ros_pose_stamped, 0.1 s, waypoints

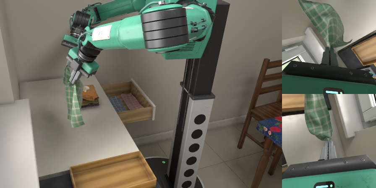R 522 -28 1134, 34 43 -83, 92 1 38, 2. L 509 178 1157, 37 -31 -88, -62 62 -48, 2. Base. Camera 524 1142 1633, -25 -84 -49, -97 25 7
right_pose: {position: {x: 0.5225, y: -0.0281, z: 1.1341}, orientation: {x: -0.642, y: -0.710, z: -0.287, w: 0.021}}
right_gripper: {position: 0.0016}
left_pose: {position: {x: 0.5093, y: 0.1781, z: 1.1574}, orientation: {x: -0.377, y: 0.892, z: -0.222, w: 0.112}}
left_gripper: {position: 0.0019}
base: {forward: 0.0000, left: 0.0000, turn_left: 0.000}

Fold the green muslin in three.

right_pose: {position: {x: 0.5288, y: -0.0238, z: 1.1506}, orientation: {x: -0.645, y: -0.718, z: -0.262, w: -0.025}}
right_gripper: {position: 0.0004}
left_pose: {position: {x: 0.5092, y: 0.1826, z: 1.1422}, orientation: {x: -0.459, y: 0.854, z: -0.236, w: 0.064}}
left_gripper: {position: 0.0000}
base: {forward: 0.0001, left: 0.0000, turn_left: 0.000}
